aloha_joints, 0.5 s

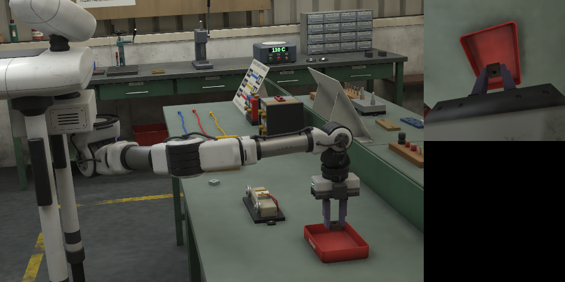R joints 55 99 -93 61 100 -93 95, 831 -271 72, -1 0 -100, 100 1 -1, 28. Torso joints 589. Base. Camera 387 -1581 675, 11 96 -27, 99 -12 -5
[0.964, 1.733, -1.617, 1.062, 1.738, -1.618, 1.663, 0.25, 0.589, 0.000, 0.000, 0.000]

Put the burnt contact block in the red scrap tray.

[0.963, 1.704, -1.625, 1.069, 1.716, -1.594, 1.669, 0.15, 0.589, 0.000, 0.000, 0.000]
